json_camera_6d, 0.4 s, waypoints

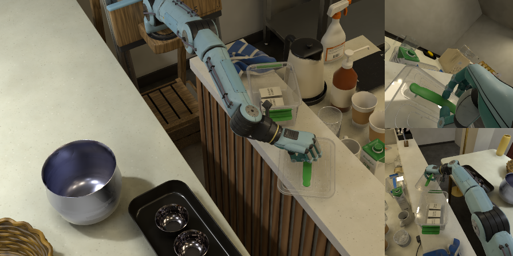R 350 91 1756, 49 71 50, 83 -20 -52, 13, tips 16 16 107, 21 43 116, 6 43 75, -10 40 66, -21 39 60. Camera 1425, -7 -68 -73
{"arm": {"position": [0.350, 0.091, 1.756], "rotation": [0.269, -0.676, 0.686, 0.828, -0.202, -0.524], "gripper": 0.013, "thumb": [0.016, 0.016, 0.107], "index": [0.021, 0.043, 0.116], "middle": [0.006, 0.043, 0.075], "ring": [-0.010, 0.040, 0.066], "little": [-0.021, 0.039, 0.060]}}

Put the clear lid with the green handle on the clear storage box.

{"arm": {"position": [0.340, 0.027, 1.717], "rotation": [0.202, -0.673, 0.711, 0.830, -0.268, -0.489], "gripper": 0.010, "thumb": [0.016, 0.016, 0.107], "index": [0.020, 0.038, 0.112], "middle": [0.006, 0.043, 0.075], "ring": [-0.010, 0.040, 0.066], "little": [-0.021, 0.039, 0.059]}}
